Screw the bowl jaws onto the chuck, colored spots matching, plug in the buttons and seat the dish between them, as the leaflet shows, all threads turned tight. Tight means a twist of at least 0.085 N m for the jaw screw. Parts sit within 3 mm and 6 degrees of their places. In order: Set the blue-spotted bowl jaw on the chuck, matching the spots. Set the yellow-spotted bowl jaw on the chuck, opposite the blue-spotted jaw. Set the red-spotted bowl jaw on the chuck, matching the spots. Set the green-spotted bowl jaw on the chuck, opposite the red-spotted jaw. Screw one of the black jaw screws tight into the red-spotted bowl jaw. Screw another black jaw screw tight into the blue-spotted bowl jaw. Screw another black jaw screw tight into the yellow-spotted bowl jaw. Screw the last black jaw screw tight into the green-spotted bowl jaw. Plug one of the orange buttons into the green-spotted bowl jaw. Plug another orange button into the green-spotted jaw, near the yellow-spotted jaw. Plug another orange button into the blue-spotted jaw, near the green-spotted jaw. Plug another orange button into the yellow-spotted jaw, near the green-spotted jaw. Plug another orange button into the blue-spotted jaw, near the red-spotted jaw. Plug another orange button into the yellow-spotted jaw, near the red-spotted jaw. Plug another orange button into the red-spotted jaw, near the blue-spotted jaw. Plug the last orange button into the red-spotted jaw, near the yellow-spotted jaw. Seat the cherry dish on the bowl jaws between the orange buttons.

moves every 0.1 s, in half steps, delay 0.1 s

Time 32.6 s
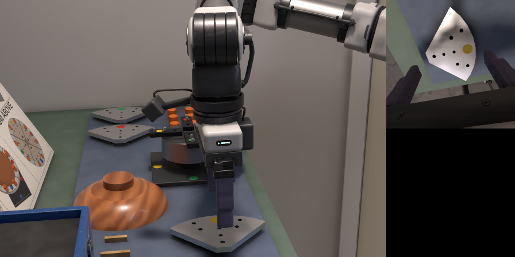C520 R507595431501600501491499600096e519536520

hold
hold
R499510501
R499522501
R499536501
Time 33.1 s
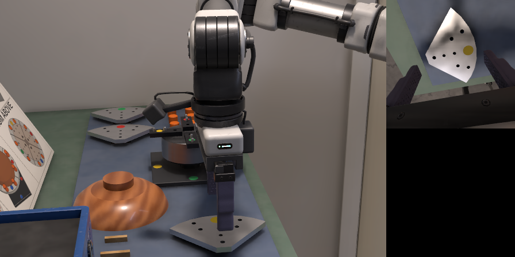C520 R507597431500600500491500600096e519537520

R499542501501500501500
R500538503
R500528500
R500514500
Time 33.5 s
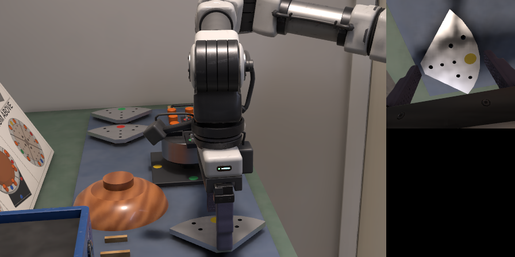C520 R507604431500600501491499600096e519540520

R500504500
hold
R500500500499500501483
hold
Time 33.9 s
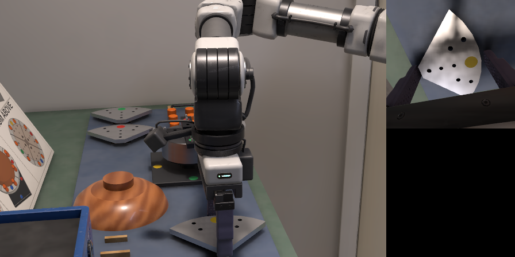C520 R507606431500600501491499600096e518541520

hold
hold
hold
hold
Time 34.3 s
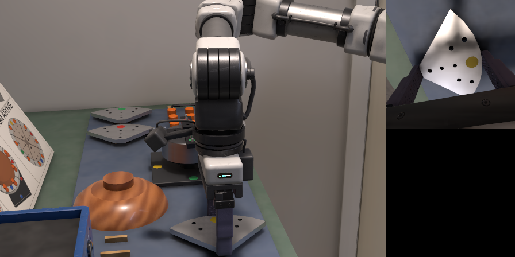C520 R507606431499600500491500600088e519541520

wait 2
R500486500
R499468501500498500500e501492499
R497436508500494500500
R493414520501486499500
R481404544500466500500
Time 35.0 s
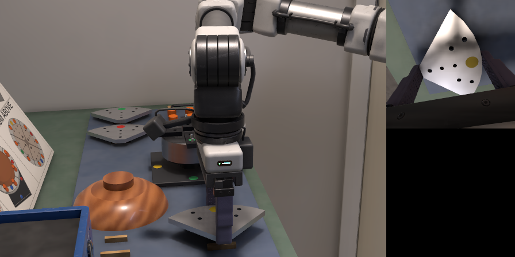C520 R507600432499600500489500599088e519539521

R470410571500446500500
R460438599499426499500
R455466614501414499500
R451488621501410499500
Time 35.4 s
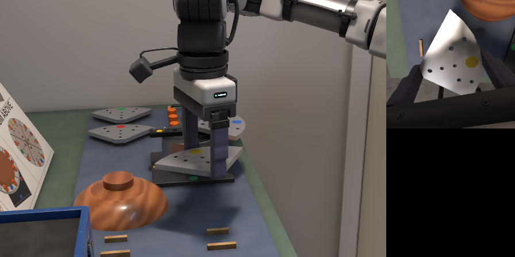C520 R501582445499600500455500589088e526534531

R449496622500408500500e555510572
R451500624500406500500e558510569
R452500622501408501500e555500558
R454500613501414501500e549494545
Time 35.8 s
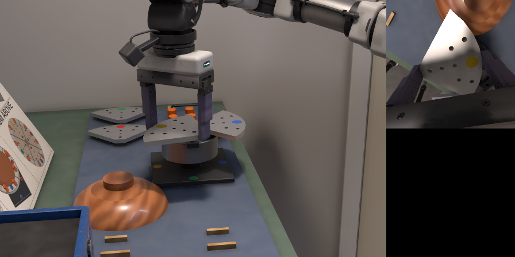C520 R491581470500600500410500544088e537538547

R459502597501426501500e539496534
R474512564500450500500
R487520533500474500500
R495516510
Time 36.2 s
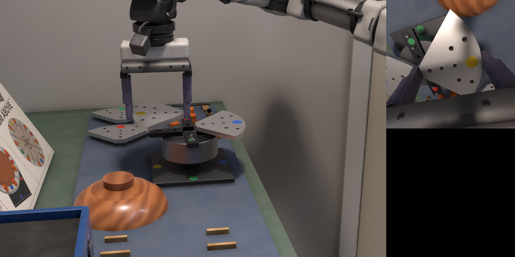C520 R484582490500600500400500495088e545538554

hold
R501500499500498500500
hold
R500498500500500500500
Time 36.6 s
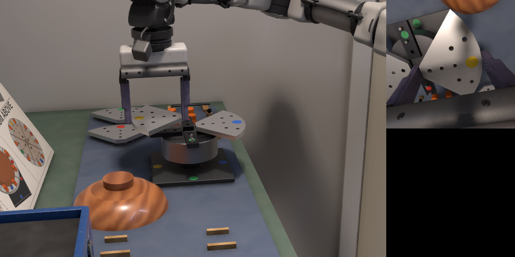C520 R483584491500600500400500490088e545540555

hold
R500502500
R500508500
R500512500
R500512500
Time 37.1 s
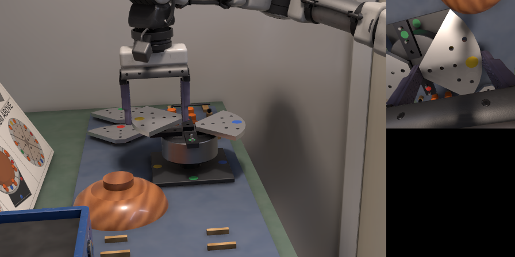C520 R483585491500600500400500490088e545540555

R500512500
R500510500
R500508500
R500508500
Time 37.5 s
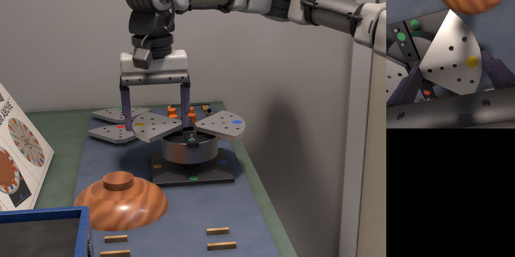C520 R483587491500600500400500490088e545541555

R500506500
hold
R500500500
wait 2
R500502500500500500510
R500502500500500500508
hold
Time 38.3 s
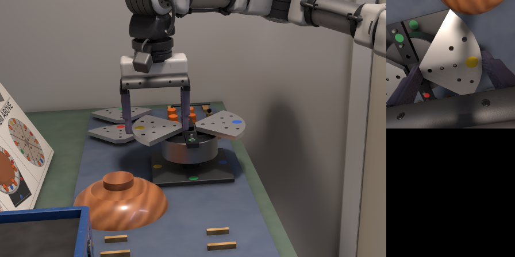C520 R483589491500600500400500490088e545542555

hold
R500500500
hold
R500494500
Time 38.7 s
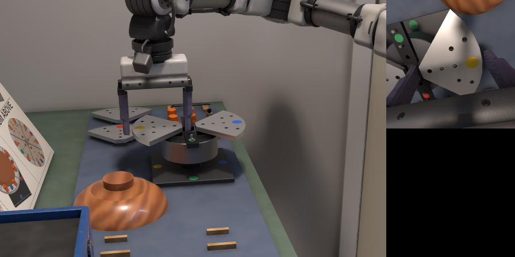C520 R483589491500600500400500490096e545542555

R500484500
R495476510500510500500
R486474529500530500500
R474482551500554500500
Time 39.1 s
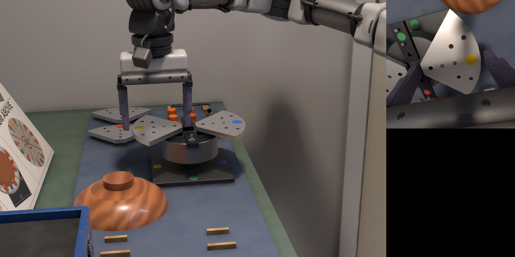C520 R483586492500600500400500493096e545541555

R464492568500572500500
R458498576500582500500
R457498580500584500500
R458500582500586500500
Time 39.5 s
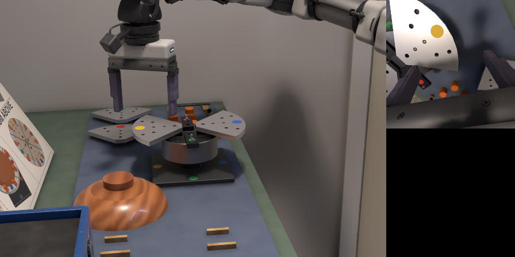C520 R476584504500600500408500538096e548538557

R460500580501586501500
R460502580501586501500
R457508580501584501500
R461524573500576500500
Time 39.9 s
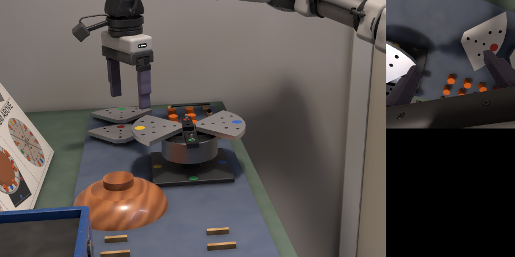C520 R468584521500600500447500585096e549536557

R471548557500560500500
R481558536501540501500
R491548517501520501500
R497528506
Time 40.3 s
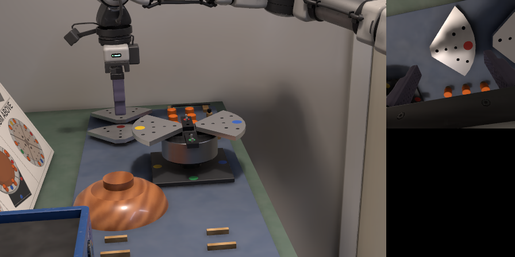C520 R462592533500600500488500599096e548539557

R499512501
R500504500
hold
hold
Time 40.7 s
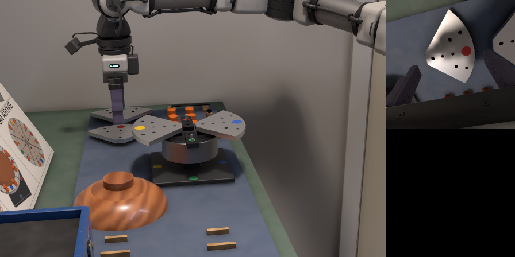C520 R461596533500600500491500600096e548541557

R501510499
R500522497
R500538497
R499544499
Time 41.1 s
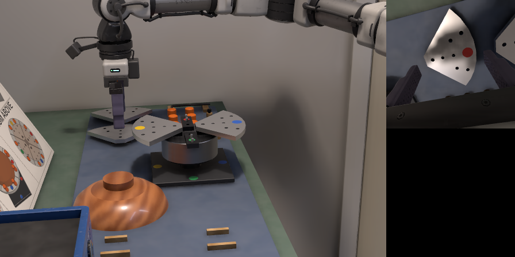C520 R461599533500600500491500600096e548542557

R500540500e500526503
R500528500
R500514500
hold
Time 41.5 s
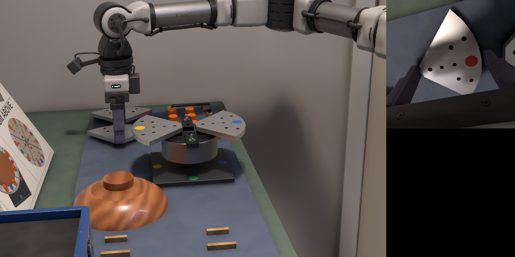C520 R461606533500600500491500600096e548547558

hold
R500500500500500500483
hold
hold
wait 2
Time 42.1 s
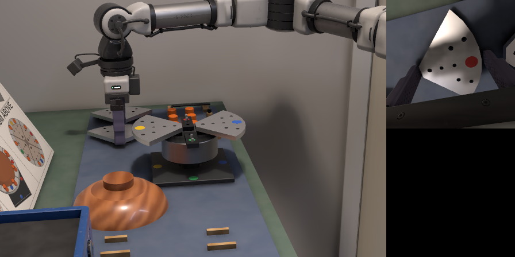C520 R461606533500600500491500600088e548547558

hold
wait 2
R500488500
R501472499
R503444497
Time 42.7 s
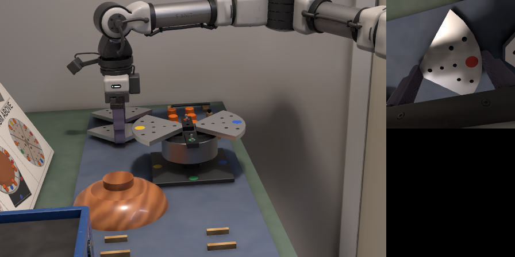C520 R461605533500600500491500600088e548547558

R510422493
R526408479
R547408462
R570428447
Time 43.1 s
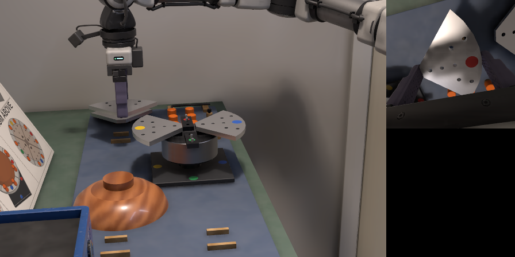C520 R465589530499600500491500600088e549539558

R586454435
R595480426
R597494425497500497500
R589502432e530500516
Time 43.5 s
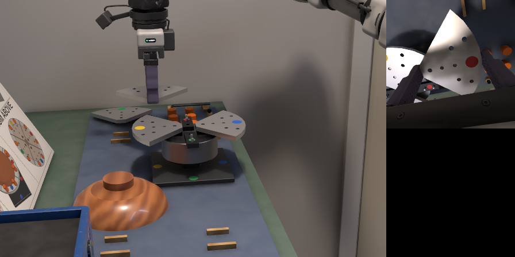C520 R482581517499600501491499600088e558532562

R575506443e522504512
R548514461
R524520481
R509516495
